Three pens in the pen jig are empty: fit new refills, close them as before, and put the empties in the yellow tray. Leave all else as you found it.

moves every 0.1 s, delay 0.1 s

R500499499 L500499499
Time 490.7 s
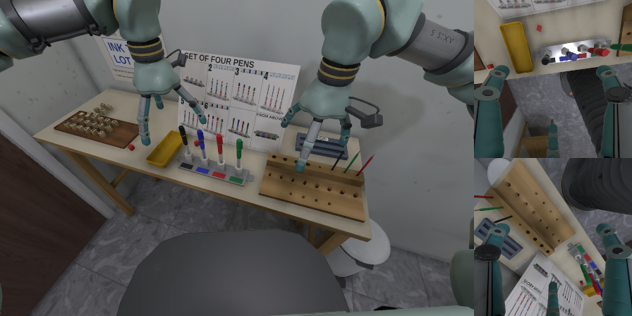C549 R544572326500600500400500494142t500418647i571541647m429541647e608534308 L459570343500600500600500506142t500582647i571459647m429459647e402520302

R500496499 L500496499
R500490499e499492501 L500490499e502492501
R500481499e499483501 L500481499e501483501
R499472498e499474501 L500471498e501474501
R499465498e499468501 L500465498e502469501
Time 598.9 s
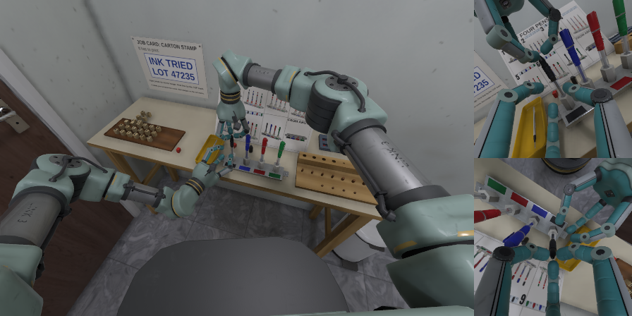C548 R493611375500600500400500509013t500485632i513507632m488508632e545547327 L486626366552500585585500448036t500526647i522487647m478487647e402581305

R501499499500420501500
R501498499500419501500
R501498498501419500500
R501498498501419500500
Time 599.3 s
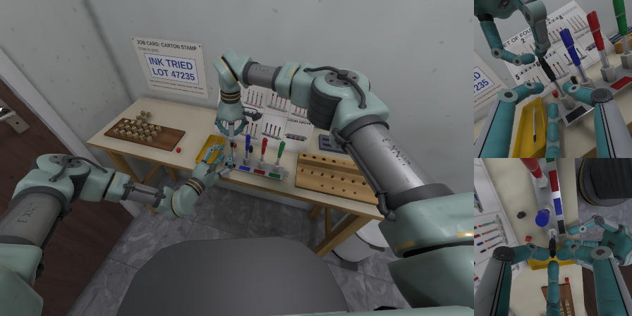C548 R493611375500600500429500430013t500485632i513507632m488508632e545545327 L486626366552500585585500448036t500526647i522487647m478487647e402581305

R501499498500419500500
R502499498500420500500
R501498499500420500500
R501498499500420500500
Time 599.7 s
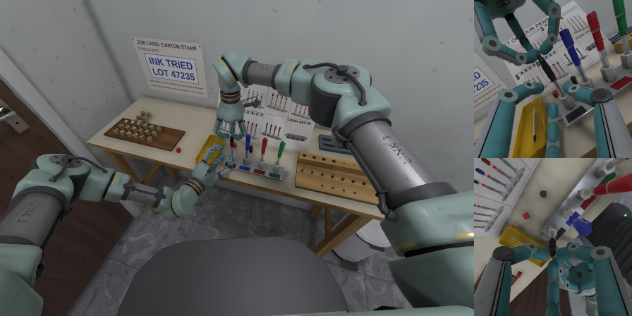C548 R493611375500600500508500400013t500485632i513507632m488508632e544543327 L485626366552500585585500448036t500526647i522487647m478487647e402581305

R501498498500419500500
R501499498500419500500
R501499498500419500500
R501499498500419500500
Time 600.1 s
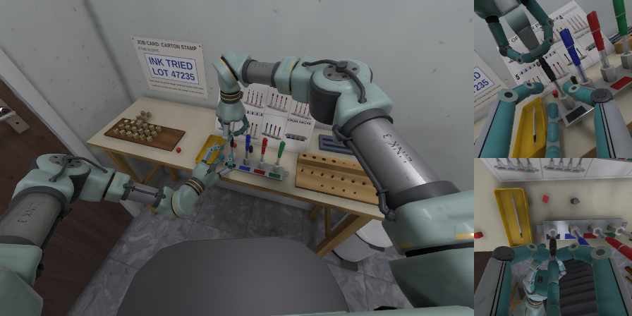C548 R493611375500600500581500442013t500485632i513507632m488508632e544541326 L486626366552500585585500448036t500526647i522487647m478487647e402581305

R501498498500419501500
R501498498500419501500
R501499498500420500500
R502499499500420500500
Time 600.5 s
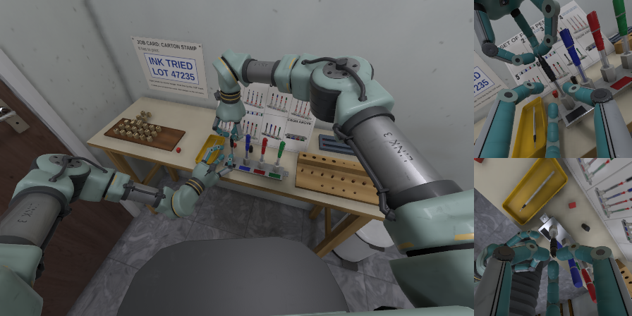C548 R493611375500600500597500524013t500485632i513507632m488508632e544540326 L486626366552500585585500448036t500526647i522487647m478487647e402581305

R501499499500420500500
R501502499500428500500
R501507498500444500500
R501510498500463500500
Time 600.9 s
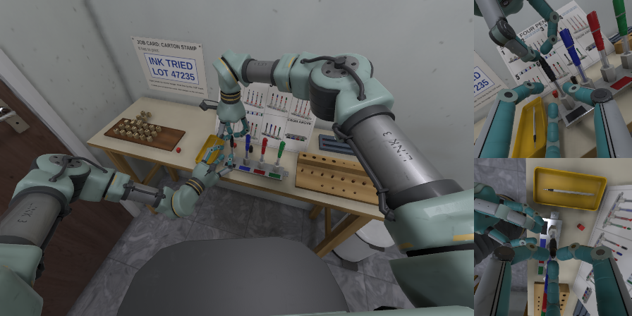C548 R493612375500600500551500586013t500485632i513507632m488508632e543540326 L485626366552500585585500448036t500526647i522487647m478487647e402581305

R501508498500480500500
hold
hold
hold
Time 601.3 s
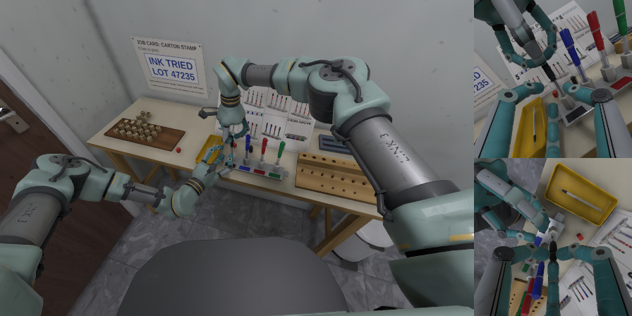C548 R493614375500600500535500594013t500485632i513507632m488508632e543541326 L485626366552500585585500448036t500526647i522487647m478487647e402581305

hold
Rt500504500i497498500m503498500
Ri496498500
Rt500504500i496498500m504497500
Rt500502499i496498498m503498498
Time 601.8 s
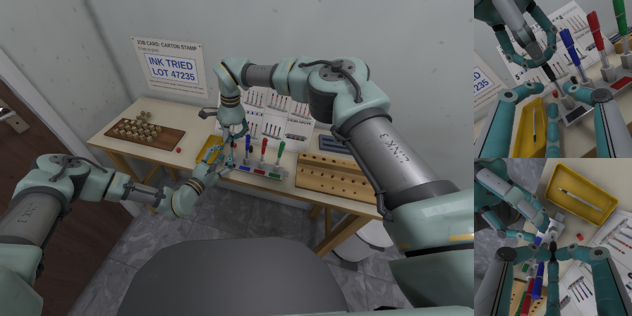C548 R493614375500600500535500594008t500488633i511506633m489507633e543541326 L486626366552500585585500448036t500526647i522487647m478487647e402581305

Rt500508494i488493490m512493490
Rt500514489i481489482m519489482
R501498498500501500500t500516487i480489479m521488479
R501495498500508500500i480489480m521488480
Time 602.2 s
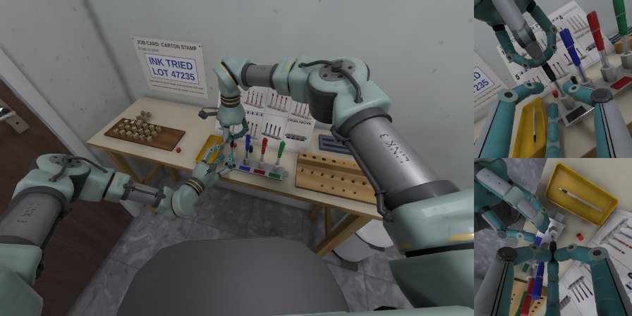C548 R493614375500600500536500593007t500489632i510505632m490506632e543541326 L485626366552500585585500448036t500526647i522487647m478487647e402581305

R501493498500518500500
R501493498500538500500
R501494498500556500500e498505500
R501496498500570500500e499508500
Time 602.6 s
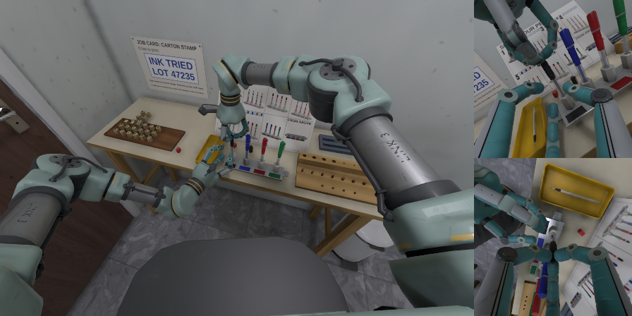C548 R493613375500600500563500577007t500489632i510505632m490506632e543540326 L486626366552500585585500448036t500526647i522487647m478487647e402581305

R501498498501577500500
R501498498501579500500
R501498498501580500500
R501498498500580500500
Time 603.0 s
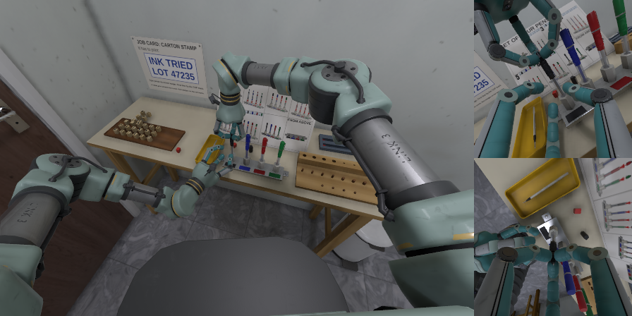C548 R493612375500600500600500505007t500489632i510505632m490506632e544542326 L486626366552500585585500448036t500526647i522487647m478487647e402580305

R501498499500580500500
R501498499500581500500
R501498498501581500500
R501498498501581500500
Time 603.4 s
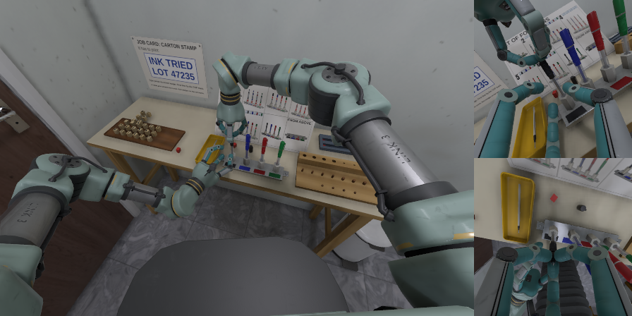C548 R493612375500600500569500427007t500489632i510505632m490506632e544543326 L485626366552500585585500448036t500526647i522487647m478487647e402580305

R501498498500580500500
R501498498500580500500
R502499498500579500500
R501499498500573500500
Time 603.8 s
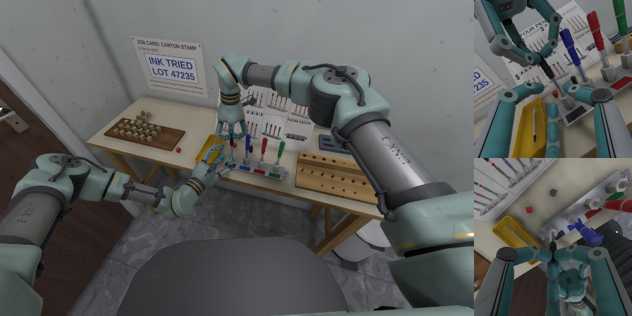C548 R493612375500600500489500401007t500489632i510505632m490506632e544544326 L485626366552500585585500448036t500526647i522487647m478487647e402580305

R501499498500565500500
R501498498500555500500
R501498498500547500500
R501498498500542500500
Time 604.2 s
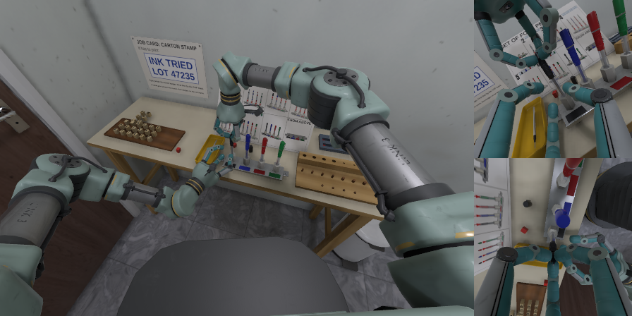C548 R493612375500600500431500427007t500489632i510505632m490506632e544545327 L485626366552500585585500448036t500526647i522487647m478487647e402580305

R501499498500540500500e497508500
R501499498500539500500
R501499498500539500500
R501499498500538500500
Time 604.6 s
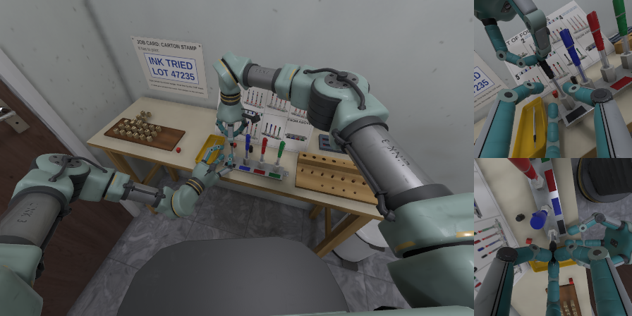C548 R493612375500600500407500462007t500489632i511505632m491507632e545547327 L486626366552500585585500448036t500526647i522487647m478487647e402580305

R501499498500538500500
R501499498500538500500
R501499498500539500500i477491480m518486480
R501499498500539500500
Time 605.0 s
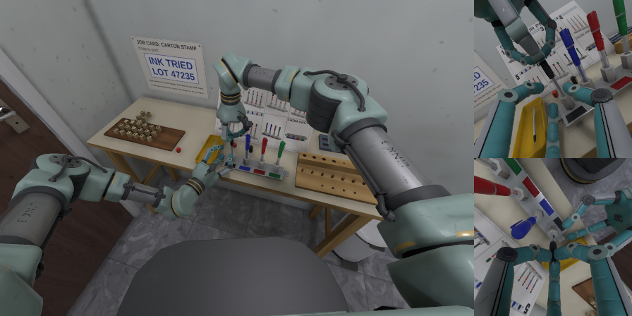C548 R493612375500600500400500503007t500489632i512504632m492508632e545548327 L486626366552500585585500448036t500526647i522487647m478487647e402580305

R501499498500538500500
R501499498500531500500
R501498498500493500500
Ri476493479m517484480
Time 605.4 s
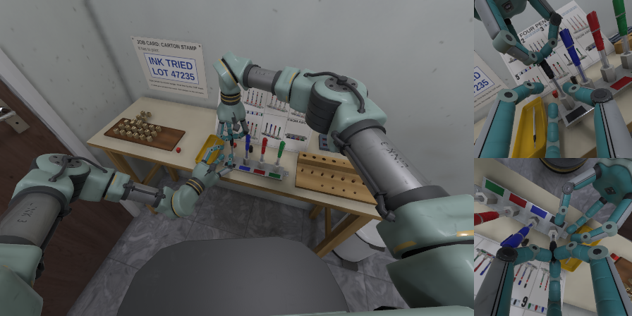C548 R493612375500600499405500533007t500489632i512503632m492508632e545549327 L485626366552500585585500448036t500526647i522487647m478487647e402580305

hold
hold
hold
R501498498500487500500
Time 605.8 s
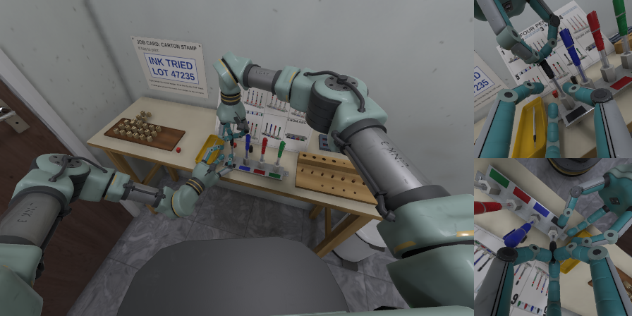C548 R493612375500600499401500517007t500489632i511504632m491507632e545548327 L486626366552500585585500448036t500526647i522487647m478487647e402580305

R501499498500477500500
R501502498500474500500
R501505498500478500500t500512491i483493486m515488486
R501506499t500504497i493498496m506495496
